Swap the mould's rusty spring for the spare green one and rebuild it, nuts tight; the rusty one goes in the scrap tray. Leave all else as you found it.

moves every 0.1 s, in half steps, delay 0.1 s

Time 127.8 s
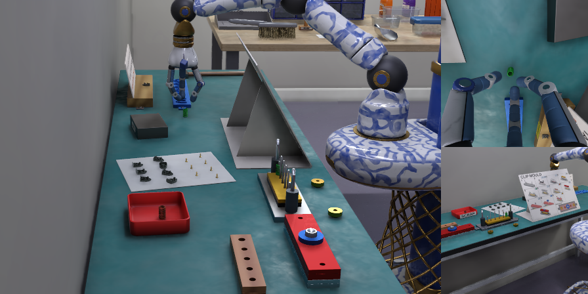C520 R470643749500600500410500543022t500466647i511506646m490506646e550570757

R498540499
R501534498
R505522497
R509512498
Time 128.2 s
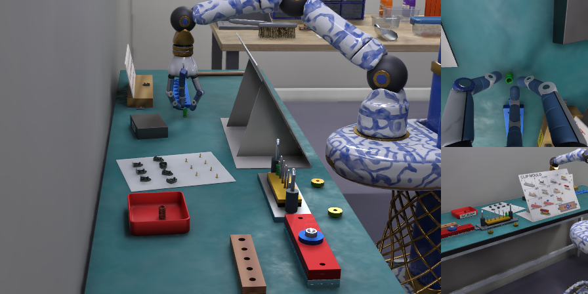C520 R470651749500600500410500543022t500466647i511506646m490506646e549571758

hold
R502500499
hold
hold
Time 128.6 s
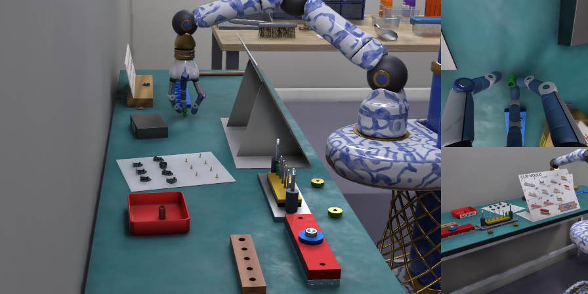C520 R471652749500600500410500543022t500466647i511506646m490506646e550571758

R500500500
Rt500505501i497498500m503498500
Rt500503502
Rt500503502i497498500
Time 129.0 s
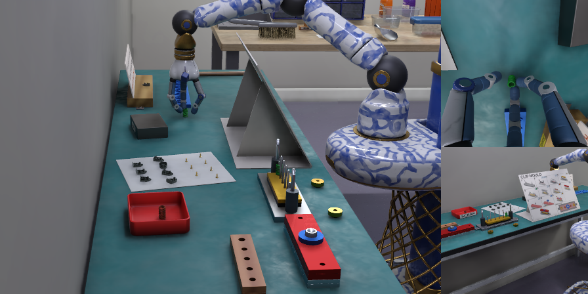C520 R471652749500600500410500543019t500469647i509506647m491506647e550571758

Rt500505501
Rt500506500
Rt500507499
Rt500508499
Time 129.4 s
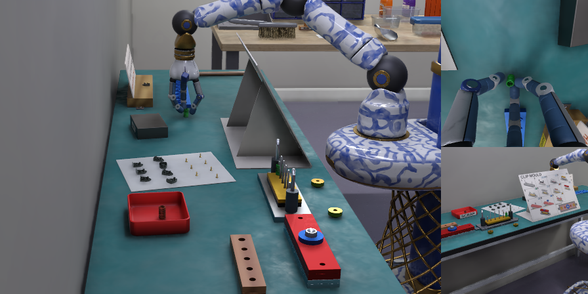C520 R471652749500600500410500543013t500474649i508504647m493504647e550571758

Rt500508499
Rt500508499
Rt500509498i499499500
Rt500510496i498497499m501498500
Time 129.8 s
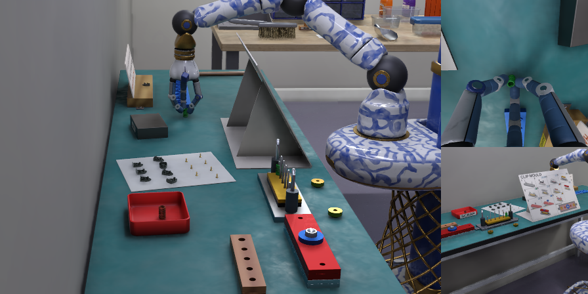C520 R471652749500600500410500543009t500481648i508505647m492505647e550571758

Rt500512494i497496498m502496499
Rt500511495i496494498m502493499
R500498500t500511495i496493497m503492497
R500488500t500510495i496492496m504491496
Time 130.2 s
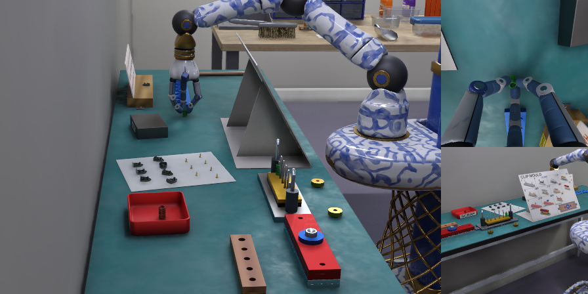C520 R471652749500600500410500543009t500485647i508506648m491506648e550571758

R500472500
R500450500e506492500
R500432500
R500420500
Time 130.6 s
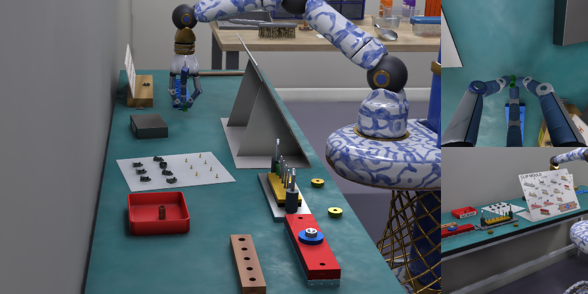C520 R471642749500600500410499543008t500484647i508505647m491505648e551569757

R501420498
R500438500
R500460500
R500482500
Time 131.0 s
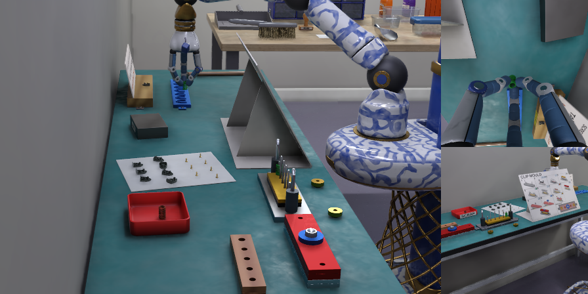C520 R471629749499600500410499543008t500484647i508505647m491505648e552566754

R500494500
hold
hold
B500502500
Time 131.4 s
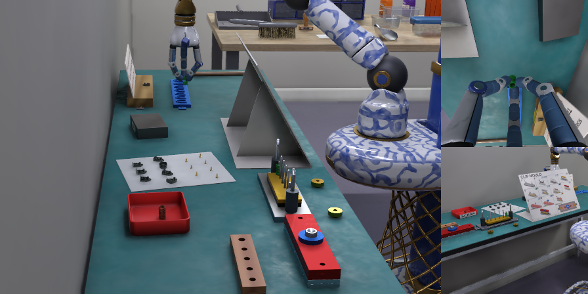C520 R471627749500600500410500543008t500484647i508505647m491505648e552566754

B501508500
B501516500
B501525500
B502533500
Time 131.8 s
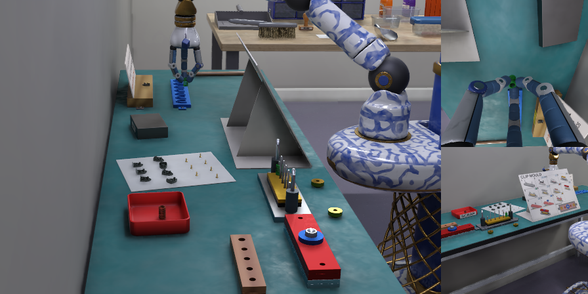C520 R472627741500600500410500543008t500484647i508505647m491505648e553566748

B503540500
B503546500
B503552500
B504556500
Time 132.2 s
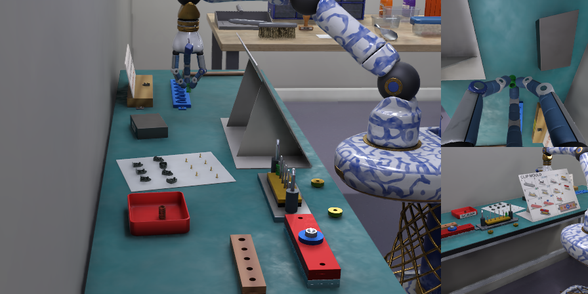C520 R475627723500600500410500543008t500484647i508505647m491505648e557566729

B504560500
B504562500
B504563500
B504562500
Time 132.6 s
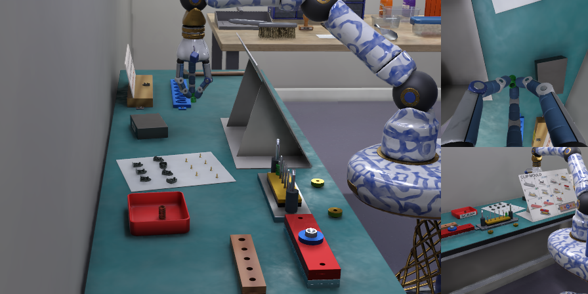C520 R481627693500600500410500543008t500484647i508505647m491505648e561566702

B504561500
B504559501
B503555501
B503550500
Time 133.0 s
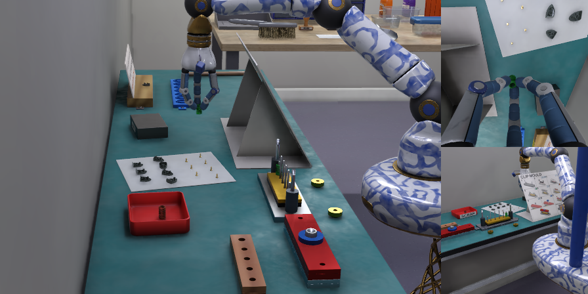C520 R484627671500600500410500543008t500484647i508505647m491505648e566566677

B503544500
R500500500 B502537500
B502530500
B502522500
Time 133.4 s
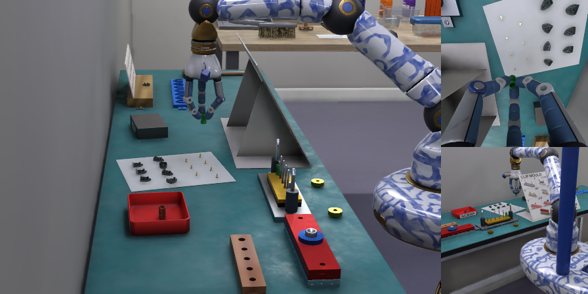C520 R488627653500600500410499543008t500484647i508505647m491505648e569566660

B501513500
hold
hold
hold
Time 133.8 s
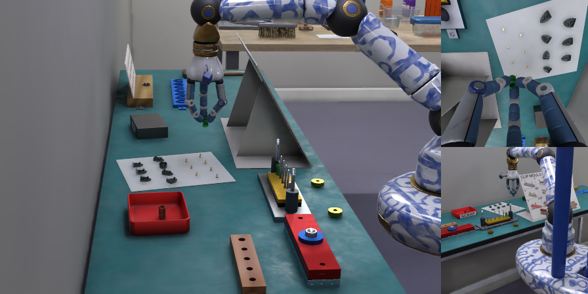C520 R488627652500600500410500543008t500484647i508505647m491505648e570566657

hold
R503498497
R510498486500496500500
R521494470500494500500
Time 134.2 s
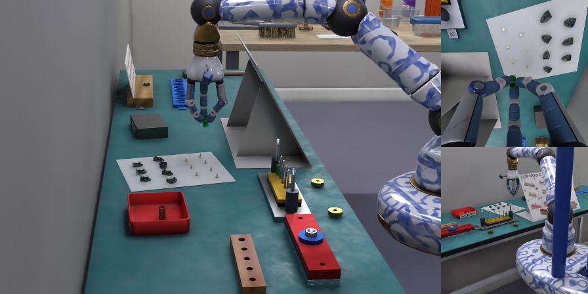C520 R489627650500600500409500542008t500484647i508505647m491505648e570565657

R538490446499488502500
R551488429499484502500
R560486419499482502500
R561486415500482500500
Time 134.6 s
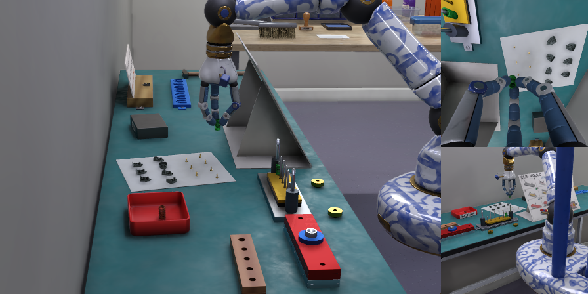C520 R499625636498600500405498532008t500484647i508505647m491505648e579555654

R564486412500482500500e543462479
R562486411499480502500e541466478
R561490413499480502500e538468475
R562492411500482500500e535472472
